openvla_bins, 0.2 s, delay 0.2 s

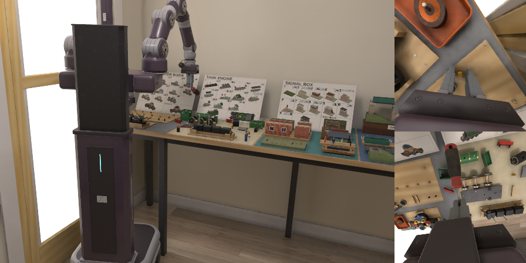R -43 -274 2094, 0 95 32, 92 12 -36, 5. L -442 -105 2245, -3 97 25, -26 -24 93, 27. Base. Camera 507, 3 -97 -26

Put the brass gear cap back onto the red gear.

128 128 128 128 128 128 0 128 128 128 129 128 129 0 128 128 128
